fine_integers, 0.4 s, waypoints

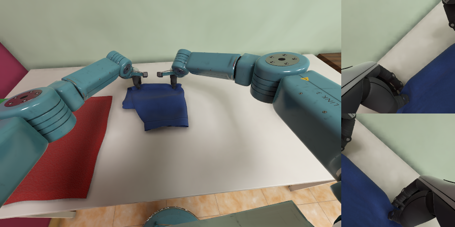R 704 -123 827, 1 4 -100, 99 -12 1, 1, tips 16 39 124, 21 56 126, 5 55 126. L 727 60 827, 0 -3 -100, -99 11 0, 1, tips 22 -42 122, 24 -58 125, 5 -56 124. Base. Head -10 52. Camera 169 -13 1289, 61 -11 -79, -17 -99 0
70371,-12257,82685,-23302,-20753,-487,126,1638,3918,12416,2137,5566,12558,507,5523,12553,72674,6002,82718,20815,-23279,301,90,2164,-4151,12181,2370,-5838,12509,452,-5642,12379,0,0,0,-1734,9062

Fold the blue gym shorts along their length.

70712,-12492,82625,-23407,-20884,-725,1387,1449,3281,12489,2047,6021,12542,429,6075,12514,73013,5829,82706,20834,-23310,608,1510,1433,-3099,12410,2146,-6167,12515,447,-6226,12474,4,22,-7,-1728,9063
